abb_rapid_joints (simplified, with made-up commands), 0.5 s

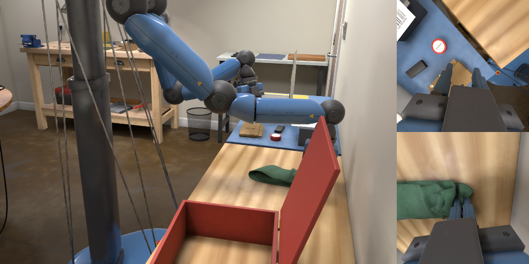R joints 4 40 51 2 -97 -77, 631 -244 17, -11 4 -99, 95 -29 -12, 8. L joints -3 7 117 12 -112 -60, 484 150 103, 18 -21 -96, -93 -36 -9, 43. Torso joints 666. Base. Camera 321 -1274 544, -4 94 -34, 100 4 0
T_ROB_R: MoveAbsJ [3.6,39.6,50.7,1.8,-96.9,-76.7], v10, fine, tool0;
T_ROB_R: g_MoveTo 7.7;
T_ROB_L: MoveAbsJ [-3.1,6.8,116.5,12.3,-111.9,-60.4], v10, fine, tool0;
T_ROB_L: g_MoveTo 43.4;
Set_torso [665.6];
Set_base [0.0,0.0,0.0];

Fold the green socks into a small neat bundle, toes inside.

T_ROB_R: MoveAbsJ [2.7,32.0,71.8,0.9,-106.6,-75.6], v200, fine, tool0;
T_ROB_R: g_MoveTo 5.6;
T_ROB_L: MoveAbsJ [-3.0,6.7,116.7,12.3,-112.0,-60.4], v10, fine, tool0;
Set_base [0.1,0.1,0.0];
